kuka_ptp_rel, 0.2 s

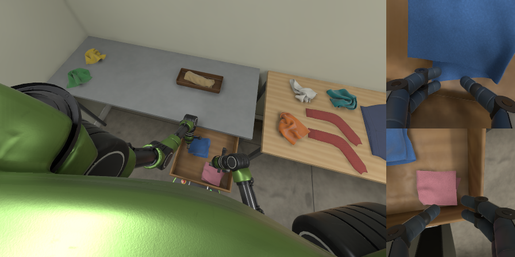R joints -28 -28 121 29 -80 114, 259 -89 872, 1 -14 -99, 4 -99 14, 30, tips 0 -24 146, 12 23 146, -12 23 146. L joints -9 10 55 12 -103 17, 402 147 703, 0 0 -100, -99 -16 0, 27, tips 0 23 146, 12 -22 147, -12 -22 147. Torso joints 727. Base. Head 18 66. Camera 89 18 1710, 39 13 -91, 30 -95 0

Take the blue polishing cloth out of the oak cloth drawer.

R: GRIP(30.2)
L: PTP_REL {A1 0.01, A2 0.37, A3 -1.00, A4 -0.03, A5 0.60, A6 -0.14}
